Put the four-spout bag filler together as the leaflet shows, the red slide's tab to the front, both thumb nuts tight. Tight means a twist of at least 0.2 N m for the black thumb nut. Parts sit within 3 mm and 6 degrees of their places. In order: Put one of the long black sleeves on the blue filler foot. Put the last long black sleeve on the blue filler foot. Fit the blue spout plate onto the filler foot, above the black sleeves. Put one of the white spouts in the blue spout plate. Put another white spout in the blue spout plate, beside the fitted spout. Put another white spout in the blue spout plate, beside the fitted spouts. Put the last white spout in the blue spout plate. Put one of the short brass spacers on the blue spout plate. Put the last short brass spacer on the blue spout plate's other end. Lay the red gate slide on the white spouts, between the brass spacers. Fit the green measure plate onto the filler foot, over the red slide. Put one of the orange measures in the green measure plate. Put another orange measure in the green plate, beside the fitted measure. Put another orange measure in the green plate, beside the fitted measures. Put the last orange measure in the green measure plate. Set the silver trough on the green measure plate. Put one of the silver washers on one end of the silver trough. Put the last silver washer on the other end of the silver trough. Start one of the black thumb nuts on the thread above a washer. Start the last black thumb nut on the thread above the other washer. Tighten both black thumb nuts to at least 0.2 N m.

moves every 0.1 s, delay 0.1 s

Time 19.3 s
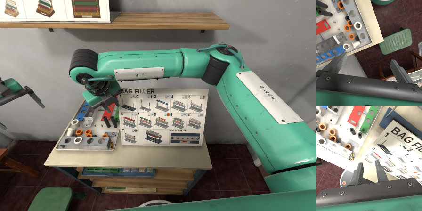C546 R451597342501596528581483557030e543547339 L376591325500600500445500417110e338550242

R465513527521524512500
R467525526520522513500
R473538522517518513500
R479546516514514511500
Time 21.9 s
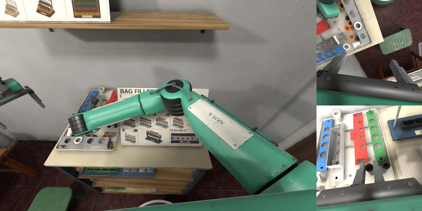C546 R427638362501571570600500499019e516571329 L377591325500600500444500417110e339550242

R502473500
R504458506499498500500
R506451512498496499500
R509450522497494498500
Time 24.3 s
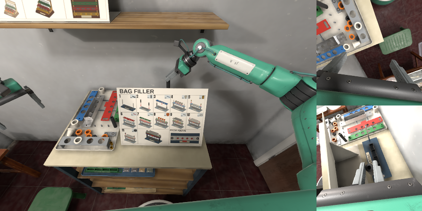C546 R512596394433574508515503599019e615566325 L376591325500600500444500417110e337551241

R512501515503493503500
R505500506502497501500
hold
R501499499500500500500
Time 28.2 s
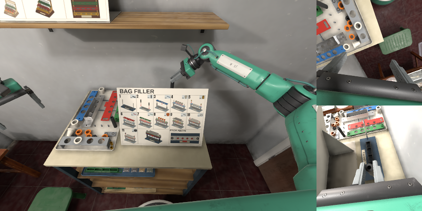C546 R517604400429571504505499600019e614573325 L376591325500600500444500417110e338551241

hold
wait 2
R501501499
R501497499
hold
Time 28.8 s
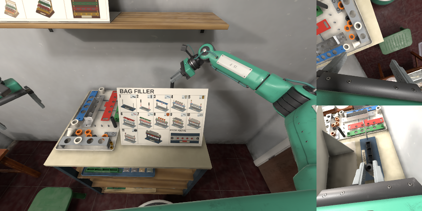C546 R517604400429570504505499600019e614574325 L376591325500600500444500417110e338551242

hold
R501499499
R501502499
R501504499
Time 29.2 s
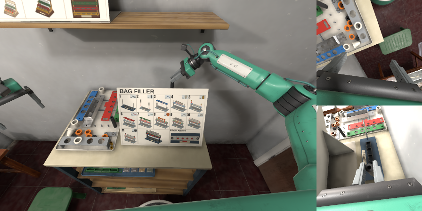C546 R517603400429571504505500600019e614573325 L376591325500600500444500417110e338551241

R501504499
R501505499
hold
hold
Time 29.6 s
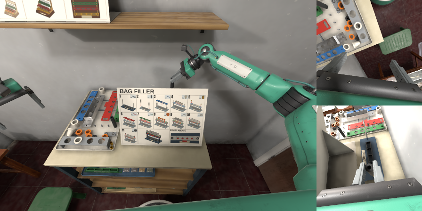C546 R517604400429570504505499600019e614574325 L376591325500600500444500417110e338551242

R500501499
R500497499
hold
R501497499
R501499499
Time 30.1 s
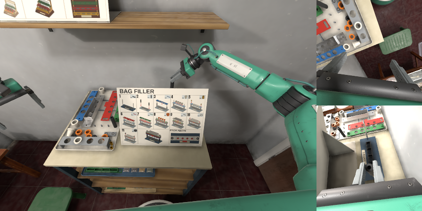C546 R517603399429571504505500600019e614573325 L376591325500600500444500417110e338550241

R501502499
R501504499
R501504499
hold
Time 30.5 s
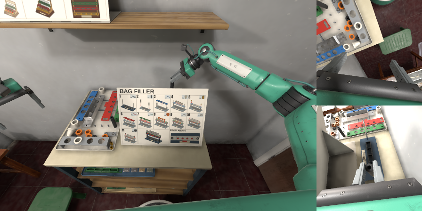C546 R517604400429571504505499600019e614574325 L376591325500600500444500417110e338551241

hold
R501501499
R500497499
hold
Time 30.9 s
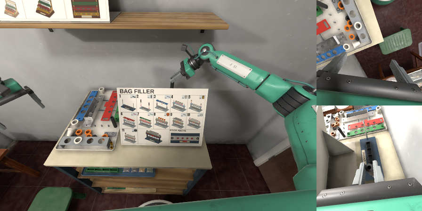C546 R517604400429570504505500600019e614574325 L376591325500600500444500417110e338551242

R501497498
R501499498
R501502499
R501504499
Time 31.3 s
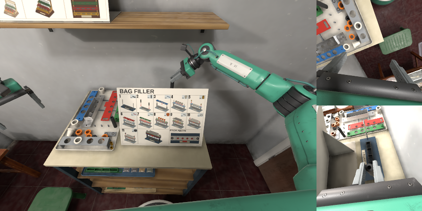C546 R517603399429571504505499600019e614573325 L376591325500600500444500417110e338551241

R501504499
R501502499
hold
hold
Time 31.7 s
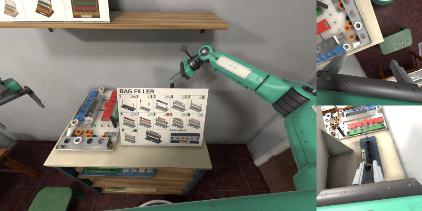C546 R517605399429571504505500600019e614574325 L376591325500600500444500417110e338551241

R501510499e498502501
R501522499
R501532499
R501536499
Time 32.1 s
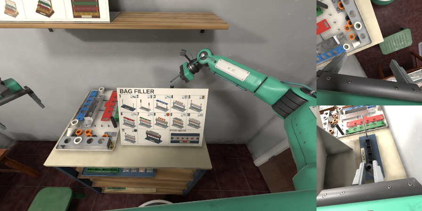C546 R517611400429571504505500600019e614575325 L376591325500600500444500417110e338551241

R501538499
R501538500
R501536500
R501532500
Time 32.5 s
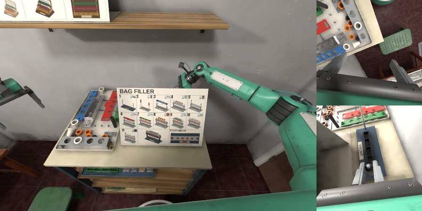C546 R517628399429571504505500600019e613583323 L376591325500600500444500417110e338551241

R501523500
R501514500
R501506500
hold
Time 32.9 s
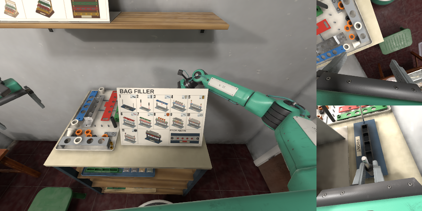C546 R517637399429571504505500600019e611588323 L376591325500600500444500417110e338551241

hold
L504495501501498499460
L509494504501496498460
L517502509502492495460
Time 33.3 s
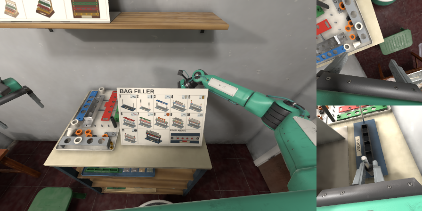C546 R517637400429570504505500600019e611588323 L377590326501600501446501416094e338550242

L526513513504487492460
L535521518505483489465
L540525521505480486500
L543528522504479484500
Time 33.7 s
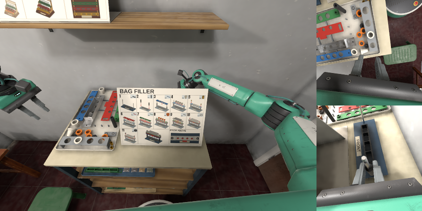C546 R517637400429570504505500600019e611588323 L388596332513599508465512407030e338550245

L544528522503479484500e503500517
L544527523503479484500
L543526523502479483500
L543527523501480482500
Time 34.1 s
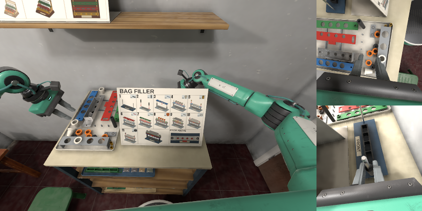C546 R517637400429570504505500600019e611588323 L406608342532593518498520402030e340551253

L543526523500481481500
L543526523499481480500
L542526522498482480500
L540524520497483481500e511511527
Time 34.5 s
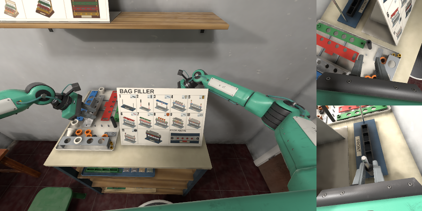C546 R517637399429570504505500600019e611588323 L424620352549582528530514406030e342555262

L536521519497485483500
L526517514498490488500
L516513507499494492500
L507506502
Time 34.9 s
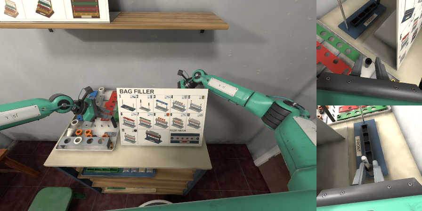C546 R517637399429570504505500600019e611588323 L437628360560572535548502412030e346560272

L502501500500499499500
hold
hold
L502507500
L502515500500500499500
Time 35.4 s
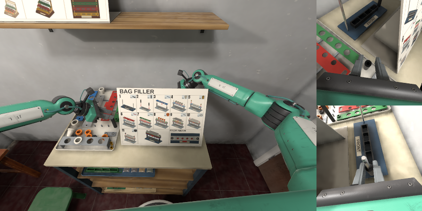C546 R517637399429570504505500600019e611588323 L438630360561571536550500413030e347561274

L502516500
L501512500
L501506499
hold
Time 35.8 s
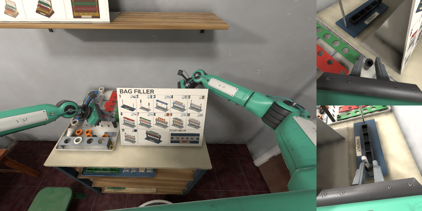C546 R517637399429570504505500600019e611588323 L438636360562570535550500413030e348564275

L500500499
L500500499500500500470
hold
hold
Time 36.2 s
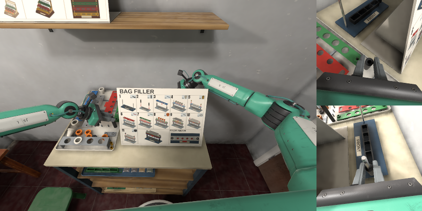C546 R517637399429570504505500600019e611588323 L438636360562570535550500413019e347564275

hold
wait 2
L501488500
L501476501
L501466505
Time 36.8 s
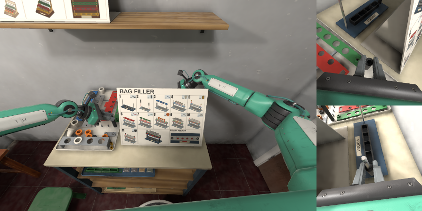C546 R517637399429570504505500600019e611588323 L438633360562570536550500413018e347564275

L501463511e502486505
L503469526
L506478540
L512478544
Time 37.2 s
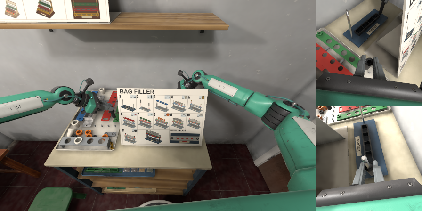C546 R517637400429570504505500600019e611589323 L439620368562570535550500413018e348559277

L517471540
L522465536
L525465533e525485532
L528465532501501500500e528483532
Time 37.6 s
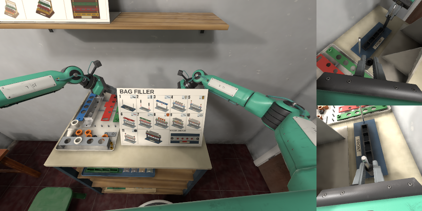C546 R517637399429570504505500600019e611588323 L446608385562570535550499413018e356557290

L529466531e530486532
L530472532
L528481532
L521492524
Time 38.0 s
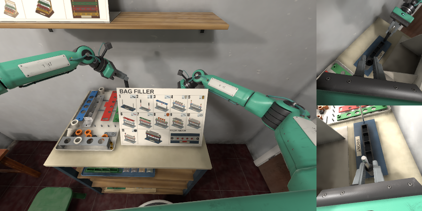C546 R517637399429570504505500600019e611588323 L458595399562570534548500413018e368550303

L513498515
L505501507
hold
hold
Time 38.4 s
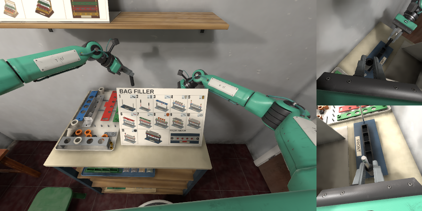C546 R517637399429570504505500600019e611588322 L463595405562570535549500413018e376550309

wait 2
L495500495
L490501492
L488501491
L490501492
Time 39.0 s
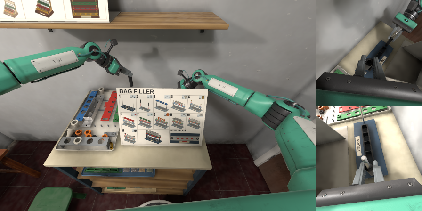C546 R517637399429570504505500600019e611588322 L460595403562570535549500413018e374550307

L494504495
L499507497
L500509499
L500508499
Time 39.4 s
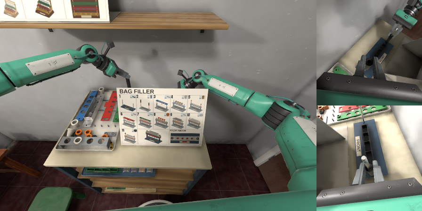C546 R517637399429570504505500600019e611588323 L458597402562570535549500413018e371552306

L500507500
L500507499
L500507499
L500507499
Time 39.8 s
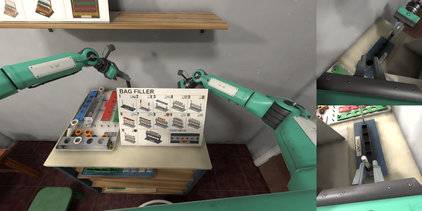C546 R517637399429570504505500600019e611588322 L458600402562570535549500413018e371553306

hold
hold
hold
L501510499
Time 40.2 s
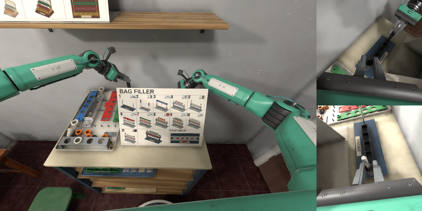C546 R517637399429570504505500600019e611588322 L458602402562570535549500413018e371554306

L501522499
L500532499
L500536498
L500538498e506519505
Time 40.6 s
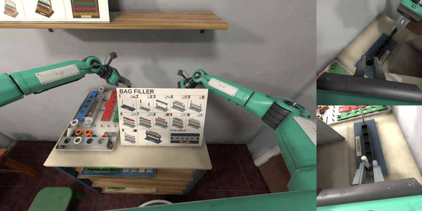C546 R517637399429570504505500600019e611588322 L458611402562570535549500413018e372559306

L500538499
L500537498
L501533498
L500523498
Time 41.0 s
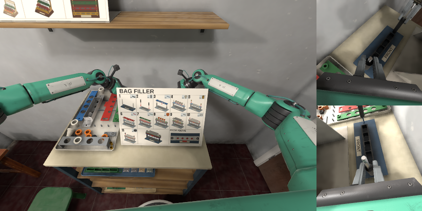C546 R517636399429570504505500600019e611588322 L458627402563570535549500413018e373566307

L500513498
L500506498
hold
hold
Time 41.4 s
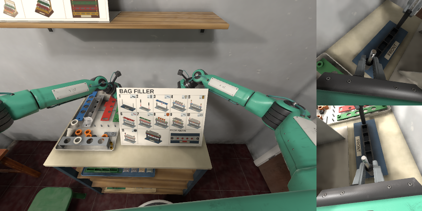C546 R517636399429570504505500600019e611588322 L458634402563569535549500413018e374571307

R501500500500500500510 L500501498500500501510
R501500500500500500508 L500501498500500501509
hold
R500498499501500500500
